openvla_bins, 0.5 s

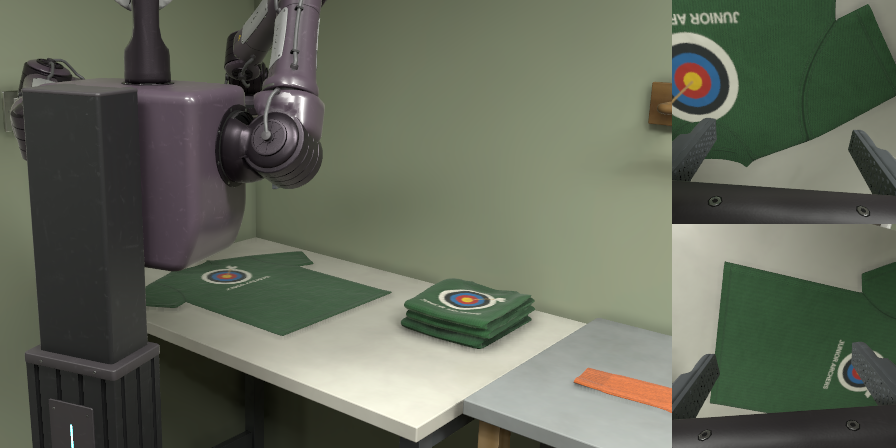R -176 -90 1744, -1 97 24, -92 -11 38, 110. L -358 25 1956, -1 97 25, -73 16 -66, 110. Base. Camera 1422, 2 -97 -25

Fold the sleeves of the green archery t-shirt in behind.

128 128 127 128 128 128 255 128 127 128 128 128 128 255 132 128 136
